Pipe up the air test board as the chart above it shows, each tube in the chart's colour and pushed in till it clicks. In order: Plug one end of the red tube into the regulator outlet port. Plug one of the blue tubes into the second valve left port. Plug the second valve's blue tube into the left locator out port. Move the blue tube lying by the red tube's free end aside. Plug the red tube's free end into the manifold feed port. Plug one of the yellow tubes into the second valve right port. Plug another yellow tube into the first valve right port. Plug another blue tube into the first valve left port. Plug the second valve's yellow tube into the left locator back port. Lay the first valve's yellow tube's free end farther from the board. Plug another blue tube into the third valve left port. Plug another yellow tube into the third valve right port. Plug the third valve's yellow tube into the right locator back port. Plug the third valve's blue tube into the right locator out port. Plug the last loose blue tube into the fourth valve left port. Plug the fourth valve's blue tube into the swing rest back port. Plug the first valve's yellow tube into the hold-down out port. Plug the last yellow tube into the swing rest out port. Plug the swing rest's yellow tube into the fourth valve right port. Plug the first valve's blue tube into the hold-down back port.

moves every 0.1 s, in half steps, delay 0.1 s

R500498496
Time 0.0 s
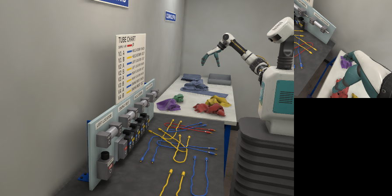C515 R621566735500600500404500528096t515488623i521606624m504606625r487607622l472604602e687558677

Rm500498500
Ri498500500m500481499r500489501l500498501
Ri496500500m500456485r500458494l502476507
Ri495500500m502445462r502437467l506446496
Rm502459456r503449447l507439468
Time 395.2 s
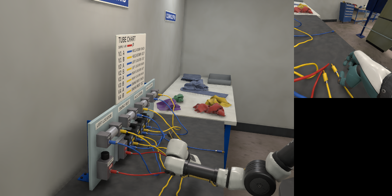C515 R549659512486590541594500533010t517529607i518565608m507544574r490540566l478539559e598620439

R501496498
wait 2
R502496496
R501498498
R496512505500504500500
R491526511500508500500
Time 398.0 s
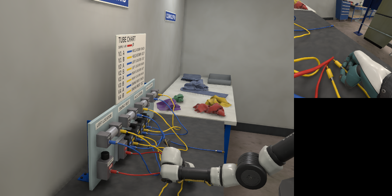C515 R546670515488590542596501527000t518539607i518560608m507544574r490540566l478539559e591614442

hold
Rt500504499
Rt500504499
Rt500504499
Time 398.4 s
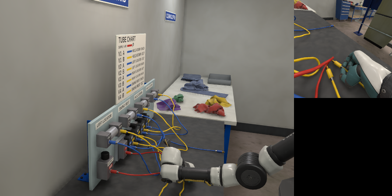C515 R546670515488590542596501527000t517541607i518560608m507544574r490540566l478539559e591614442

Rt500504499
Rt500504499
Rt500505499
Rt501504497i501495497
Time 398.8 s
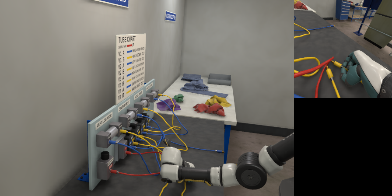C515 R546670515488590542596501527000t517543607i518561609m507544574r490540566l478539559e591614442

Rt502508494i502490495m500499498r500501498l501500498
Rt502506495i502492496m500500497r500500497
Rt501505497i501493497m500500497r500500497l501500497
R505490494t501506496m500500497r500500497l500501498
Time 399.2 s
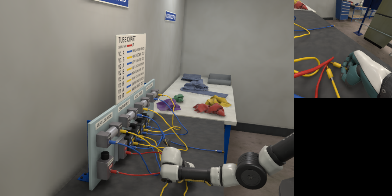C515 R546670515488590542596501527000t517543607i518560608m507544571r490540564l479539557e591614442

R509480489t501507496i501492496r500501498
R526466477t502508495l500501499
R542454466i502491496r500501499
R542460471t502509494i502491495m500500499
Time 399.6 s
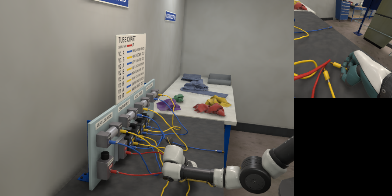C515 R551664512488590542596501527000t517543607i518559608m507544569r490541562l479540556e598619439

R526470481t502510494i502490495
R510484493
R502492496501500498500t502511493i502489494
Rr500500499l500500499
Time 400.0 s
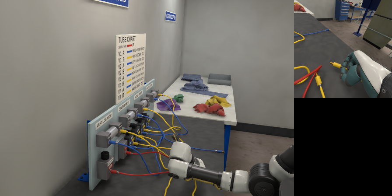C515 R554661509488590542596501527000t517543607i519559608m507544568r490541561l479540555e601622438

Rt502512492i502488493
hold
R505490502506498501500t502513491i502487492m500500499
R513476510520496500500
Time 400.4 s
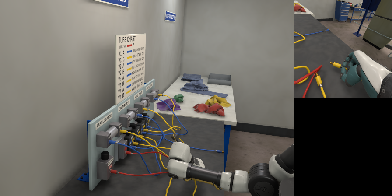C515 R554660510488589544596500527000t518543607i520560608m507544568r490541560l478540555e601622438

R521458521534494498500t502514490i502486491r500500499
R526438525545490498500
R524422524551488499500t502516489i501484490m500500499l500500499
R522410519555486499500
